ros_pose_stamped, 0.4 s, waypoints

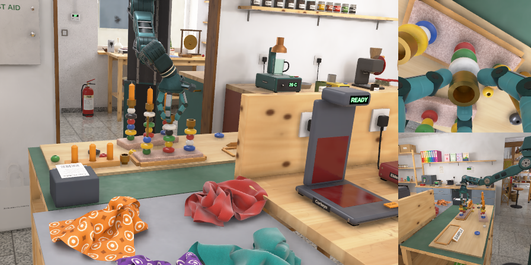R 592 228 174, 0 0 -100, 49 -87 0, 34, tips 0 -25 152, 22 13 152, -22 13 152. Base. Camera 2102 446 525, -96 -7 -26, -9 99 6
pose: {position: {x: 0.5924, y: 0.2276, z: 0.1744}, orientation: {x: 0.967, y: 0.254, z: -0.001, w: 0.002}}
gripper: {position: 0.0339}
thumb: {thumb_x: 0.0000, thumb_y: -0.0251, thumb_z: 0.1524}
index: {index_x: 0.0218, index_y: 0.0126, index_z: 0.1523}
middle: {middle_x: -0.0220, middle_y: 0.0127, middle_z: 0.1521}
base: {forward: 0.0000, left: 0.0000, turn_left: 0.000}

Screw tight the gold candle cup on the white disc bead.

pose: {position: {x: 0.5927, y: 0.2280, z: 0.1745}, orientation: {x: 0.954, y: 0.300, z: 0.000, w: 0.002}}
gripper: {position: 0.0162}
thumb: {thumb_x: 0.0000, thumb_y: -0.0202, thumb_z: 0.1513}
index: {index_x: 0.0158, index_y: 0.0092, index_z: 0.1506}
middle: {middle_x: -0.0169, middle_y: 0.0099, middle_z: 0.1505}
